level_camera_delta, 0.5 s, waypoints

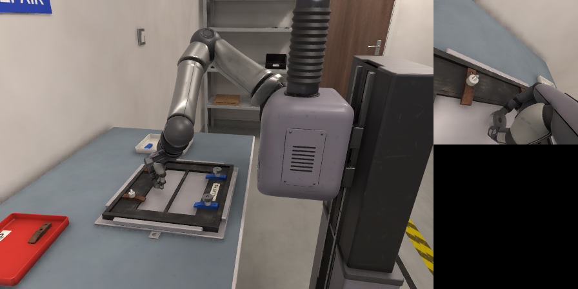R -161 415 696, 0 100 0, -66 0 75, 10, tips 12 23 104, 13 54 106, 6 38 53, -8 36 47. Base. Camera 458, 0 40 92, 100 0 0

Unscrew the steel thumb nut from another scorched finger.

R502529501500502500490t502516495i503482493m500500500r500499501
